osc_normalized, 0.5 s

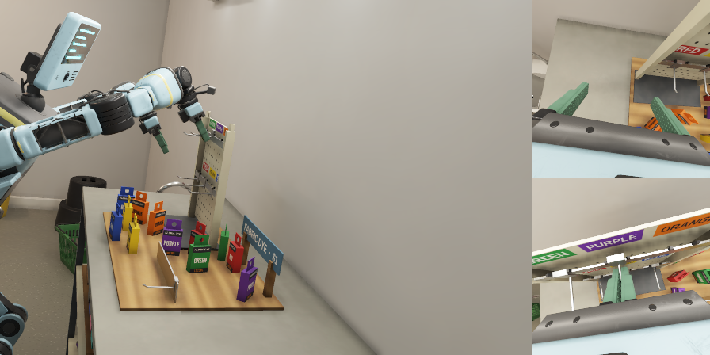R 657 29 1184, 57 7 -82, 13 -99 1, 3. L 543 264 1092, 56 0 -83, 1 -100 0, 110. Base. Camera 438 -1658 1420, 25 95 -19, 96 -22 17

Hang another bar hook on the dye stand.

[-0.001, 0.001, -0.068, 0.013, -0.017, 0.000, 1.00, 0.000, 0.000, 0.000, 0.000, 0.000, 0.000, -1.00, 0.000, 0.000, 0.000]
